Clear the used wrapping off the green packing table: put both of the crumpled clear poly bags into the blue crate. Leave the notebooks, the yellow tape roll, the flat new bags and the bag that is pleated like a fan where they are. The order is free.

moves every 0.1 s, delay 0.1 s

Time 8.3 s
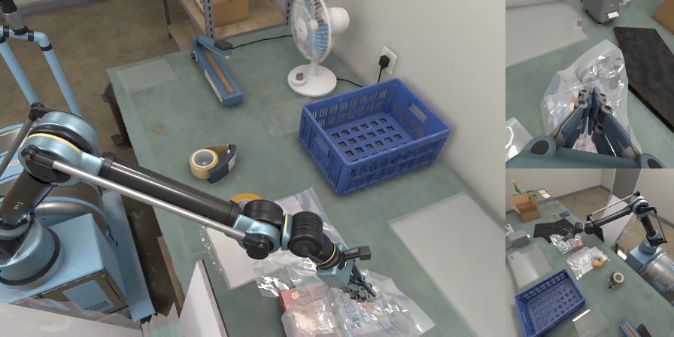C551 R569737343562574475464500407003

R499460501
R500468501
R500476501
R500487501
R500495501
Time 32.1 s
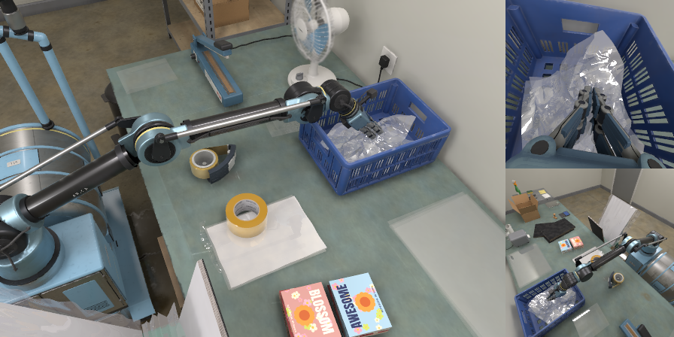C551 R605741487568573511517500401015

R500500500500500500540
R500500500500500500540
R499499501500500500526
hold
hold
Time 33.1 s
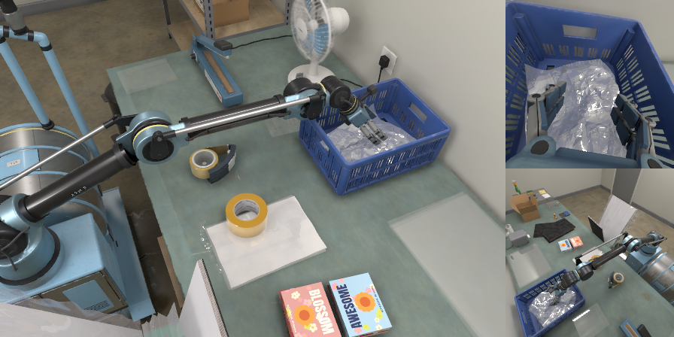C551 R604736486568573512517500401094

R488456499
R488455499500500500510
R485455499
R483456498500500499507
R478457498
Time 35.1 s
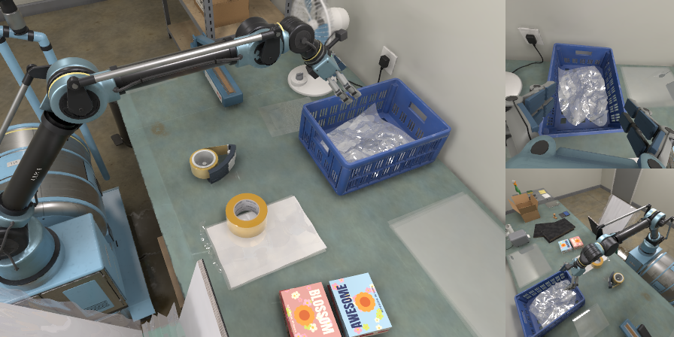C551 R570686481568573512517500401119

R499499501
hold
hold
hold
hold
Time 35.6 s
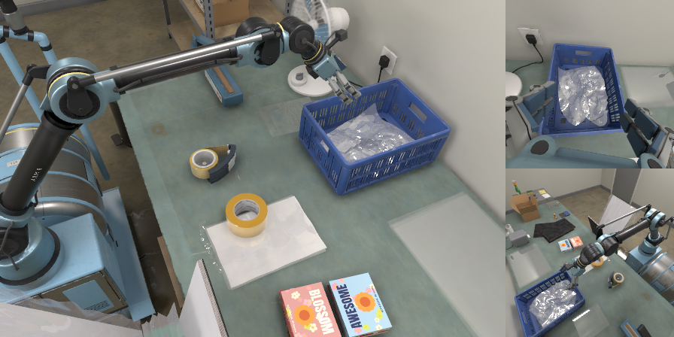C551 R570686481568573512517500401119

done
